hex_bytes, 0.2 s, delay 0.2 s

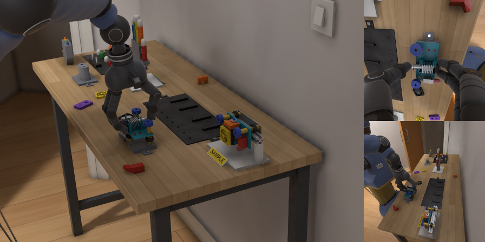R -160 687 1491, 11 99 11, -90 14 -40, 64, tips 0 -44 176, 15 42 178, -15 43 178. Base. Camera 759, -2 42 91, 100 5 0

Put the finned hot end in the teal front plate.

80580D7FD7F87FA803AD9800800800800800800800800800800800800
